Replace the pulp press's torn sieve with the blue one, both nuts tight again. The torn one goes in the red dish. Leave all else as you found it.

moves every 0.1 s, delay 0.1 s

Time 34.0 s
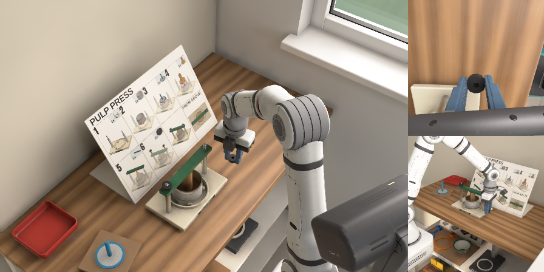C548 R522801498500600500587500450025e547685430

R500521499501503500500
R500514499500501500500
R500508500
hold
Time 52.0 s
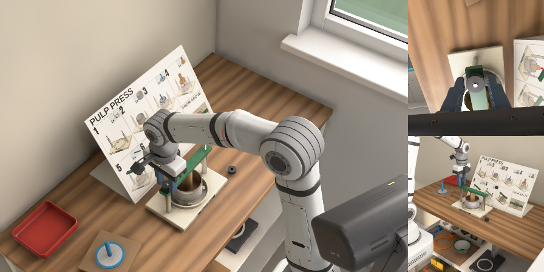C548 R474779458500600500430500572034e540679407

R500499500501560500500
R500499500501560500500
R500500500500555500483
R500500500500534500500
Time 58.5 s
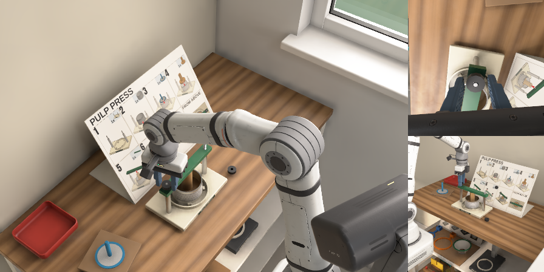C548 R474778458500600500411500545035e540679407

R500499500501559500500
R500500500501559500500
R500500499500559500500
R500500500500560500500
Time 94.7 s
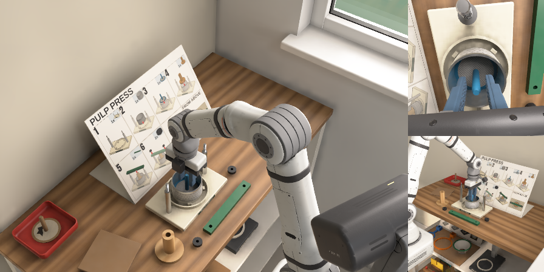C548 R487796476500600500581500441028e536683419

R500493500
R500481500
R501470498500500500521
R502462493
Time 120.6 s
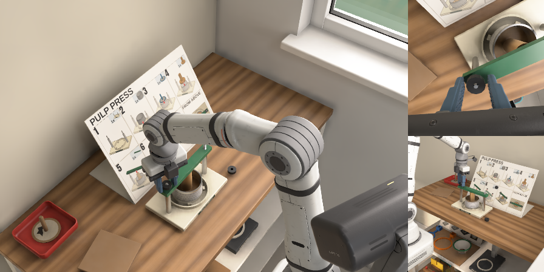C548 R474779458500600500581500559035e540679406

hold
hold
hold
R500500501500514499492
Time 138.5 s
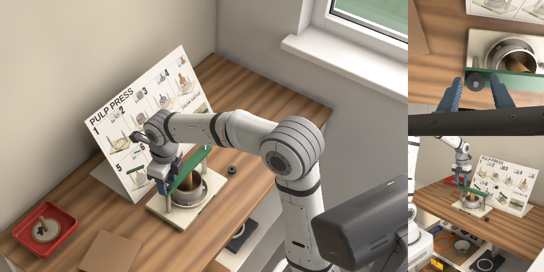C548 R474779458500600500542500591042e541679406

R515473505500456500500
R524487508500448500500
R531503510499446500500
R534514512499445500500
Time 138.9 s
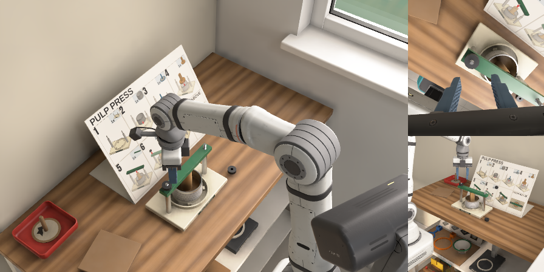C548 R481767460500600501486499599045e547677402

R534516513500445500500
R533516514500444500500
R531517516500444500500
R529517518500445500500
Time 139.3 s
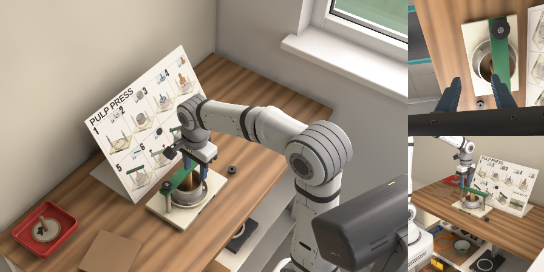C548 R495773465499600500417499556045e551677402

R527517520500445499500
R525517523500445499500
R523517526500445500500
R521516529500445500500
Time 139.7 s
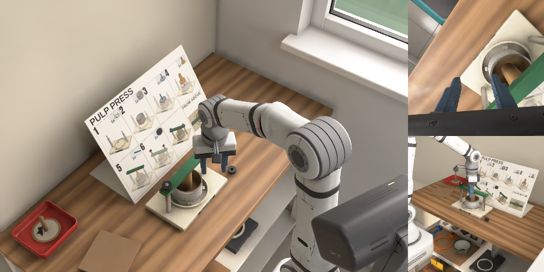C548 R508781474500600500403500477045e551677406

R519517531500444500500
R517518531500444500500
R516519531500445500500
R515524528500445500500
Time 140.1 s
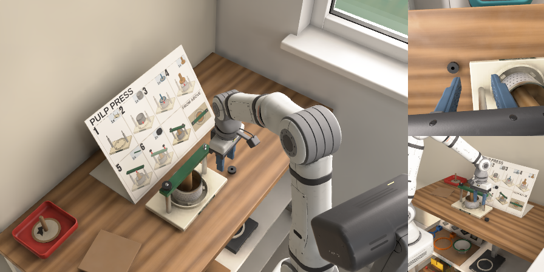C548 R516788487500600499452499412045e549680416

R512531524501447500500
R507532515501458500500
R503527506500472500500
R501516501500486500500
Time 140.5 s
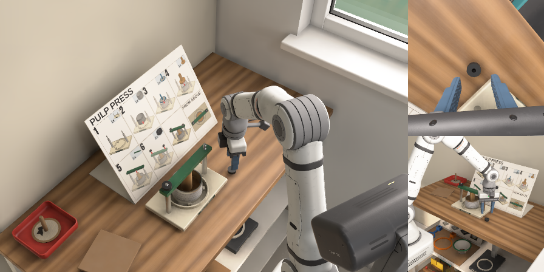C548 R522801497500600500525500403045e547685429

hold
R500500500
hold
R500501500
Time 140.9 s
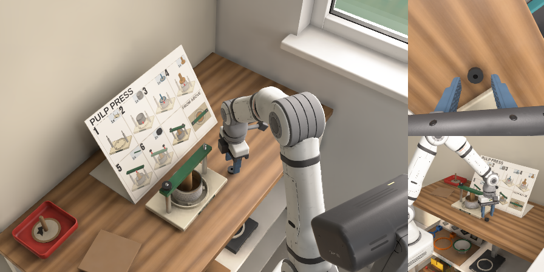C548 R522805498500600500537500407045e546686432

R500507500
R500514500
R500517500
R500515500
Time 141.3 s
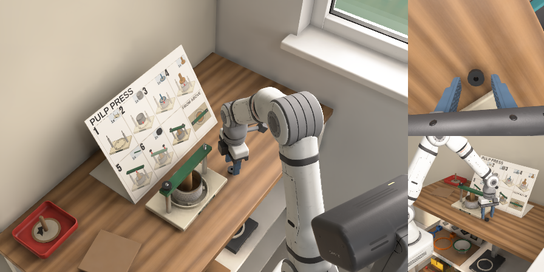C548 R522808498500600500537500407045e545687434

R500509500
hold
hold
R500499500500499500473
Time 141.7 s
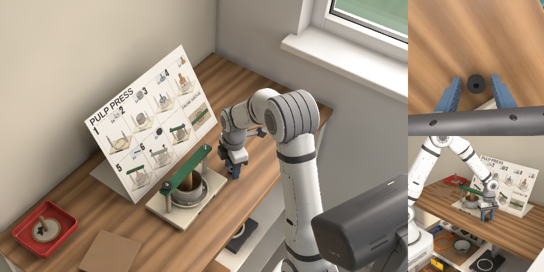C548 R522813498500600500537500407045e544688436

hold
hold
hold
hold
hold
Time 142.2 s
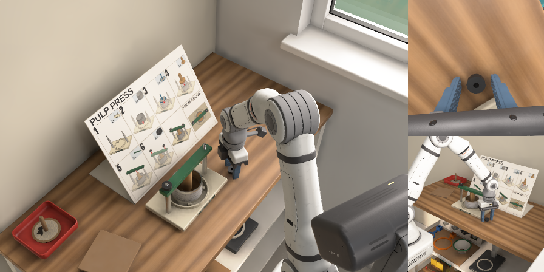C548 R522812498500600500537500407045e544688436

hold
hold
hold
hold
R500487500500496500500
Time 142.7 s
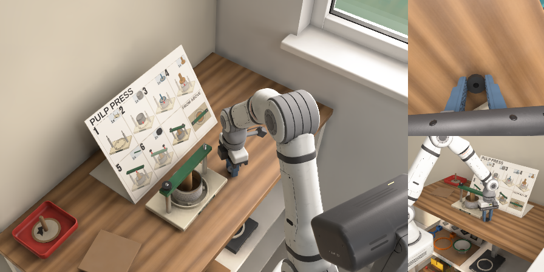C548 R522812498500600500537500407026e544688436

R500472500500490500500
R500458500500482500500
R500451500500476500500
R498448499500472500500
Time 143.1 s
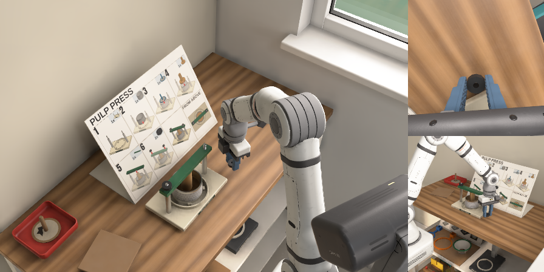C548 R522802498500600500551500414026e547685430

R493449498500468500500
R481455497499460500500
R470462495499453500500
R461470493499450500500
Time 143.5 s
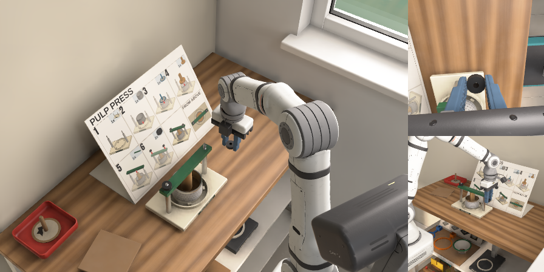C548 R518780497500600500586500450026e549681420

R459478491499451501500
R469494493499460501500
R483507496500472501500
R493508499500485501500
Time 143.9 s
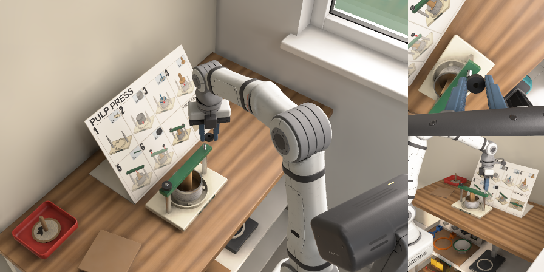C548 R503770494501600500599499511026e545681418

hold
hold
hold
R500504500
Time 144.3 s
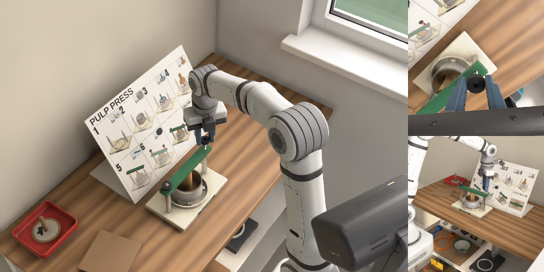C548 R500773494500600500595500530026e544681419

R500510500
R500514500
R500514500500504500500
R500509500500525500500
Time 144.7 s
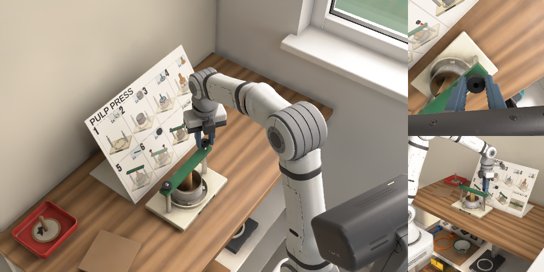C548 R500776494500600500595500530026e544682420

R500503500500547500500
R501502501500557500500
R501502501501560499500
R500502501501560499500
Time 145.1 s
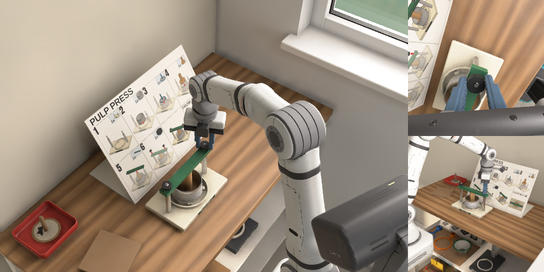C548 R500778494500600500596500473026e543682421

R500503501500560499500
R500503501500560499500
R500503501500560499500
R500502501500560499500
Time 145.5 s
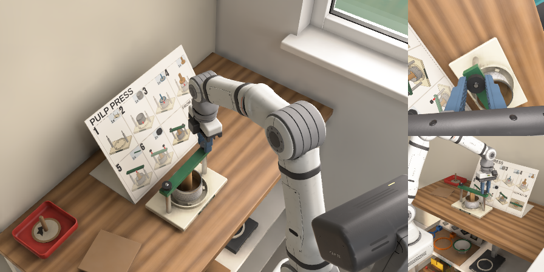C548 R500778494500600500538500408026e543682421

R500502501500560499500
R500502501500560499500
R500502501501560500500
R500502501501560500500
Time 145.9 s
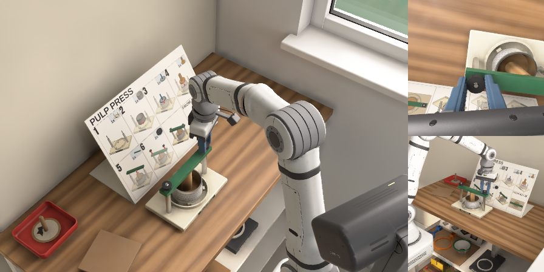C548 R500778493500600500452500412026e543682421

R500502501500560499500
R500502501500560499500
R500502501501560499500
R500502501501560499500
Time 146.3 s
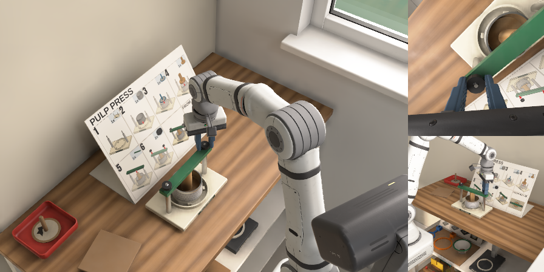C548 R500778493500600499404499472026e543682421

R501502501501560499500
R501502501500560499500
R501502501500560499500
R501502501500560499500
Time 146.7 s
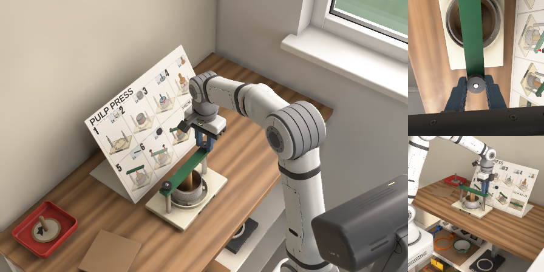C548 R500778493499600500425500566026e543682421

R501502501500560499500
R501502501500560499500
R501502501500560499500
R501502501500560499500
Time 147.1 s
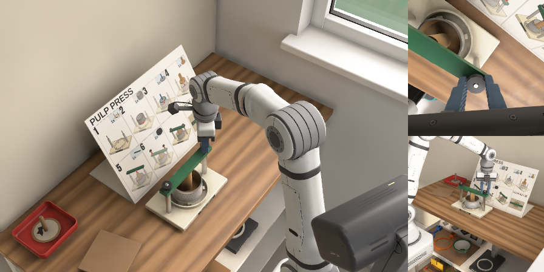C548 R500779493499600500505500600026e543682421

R501502501500556499500
R501502501500535499500
hold
R501502501500502499500
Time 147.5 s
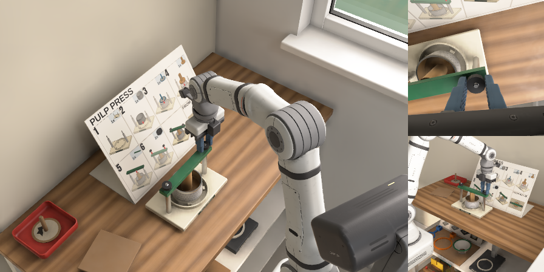C548 R500779494499600500571500570026e543682421

hold
hold
R501502501500500499510
R501502501500500499508
hold
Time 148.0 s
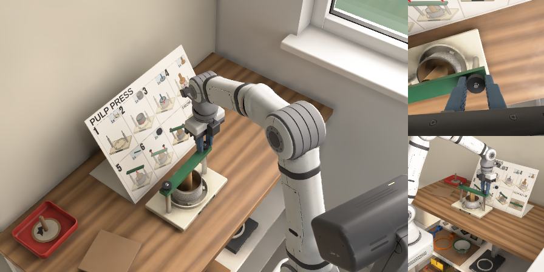C548 R500779494500600500573500569026e543682421

hold
R500499499500496500500
R500499500500475500500
R500499500500453501500
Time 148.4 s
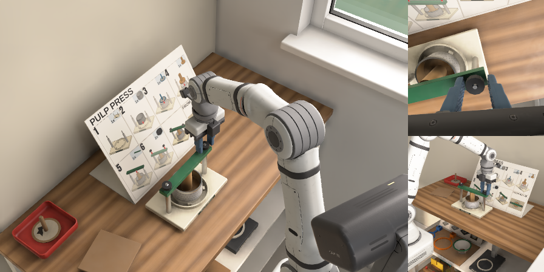C548 R500779494500600500571500570034e543682421

R500499500500443501500
R500499499500441500500
R500500499500441500500
R500500500499441500500
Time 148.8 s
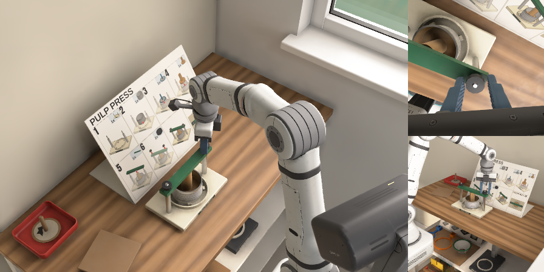C548 R500779494500600500500500600034e543682420

R501500500499441500500
R500500500499441500500
R500500500500441500500
R500500500500440500500
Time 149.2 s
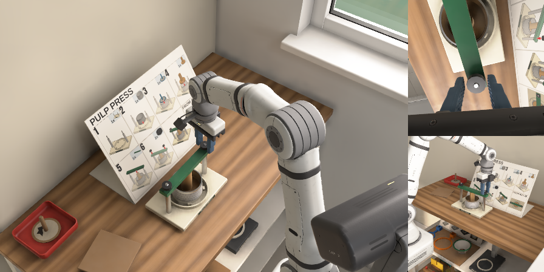C548 R500779494500600500422500563034e543682421

R500500500499440500500
R500499500499441500500
R500500500499441501500
R500500500500441501500
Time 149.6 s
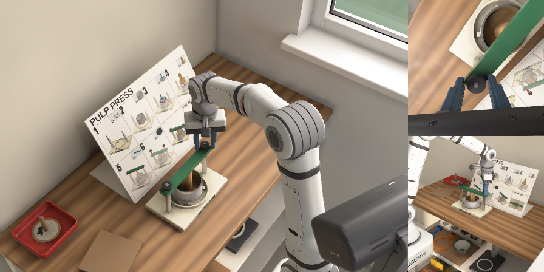C548 R500779494500600500402500478034e543682421

R500500500500441500500
R500500500500441500500
R500500500500441500500
R501500500500441500500
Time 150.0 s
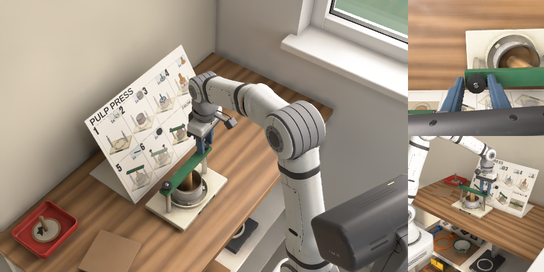C548 R500779494500600500456500410034e543682421

R500499499499440500500
R500499500499440500500
R500500500500441500500
R500500500500441501500
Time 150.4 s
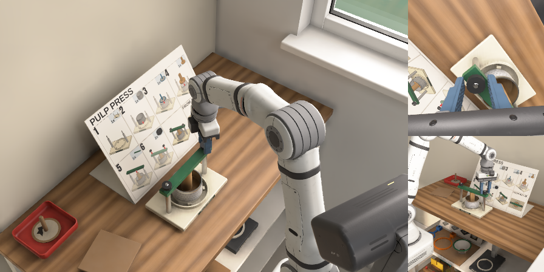C548 R500779494500600500543500410034e543682421

R500500500500441501500
R500500500500441500500
R500500500500441500500
R500500500499445500483
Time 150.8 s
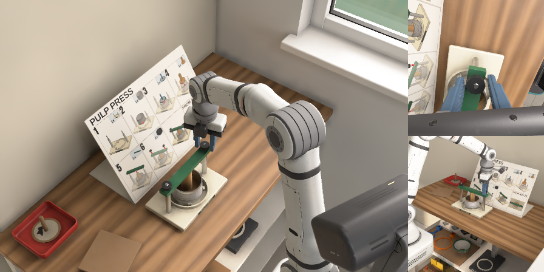C548 R500779494500600500597500477034e543682421

R501500500500466500500
R500500500500488500500
hold
R501499500500500500500
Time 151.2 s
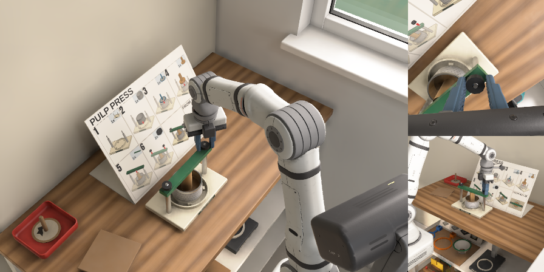C548 R500779493500600500596500530027e543682421

hold
R501500500500504500500
R501500500500525500500
R501500500500547500500
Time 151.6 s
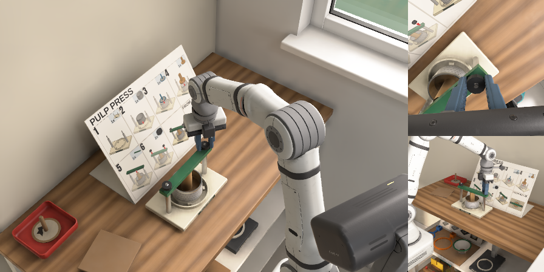C548 R500779493500600500596500528026e543682421

R501500500500558500500
R501500500500560500500
R501500500501560499500
R501500500501560499500
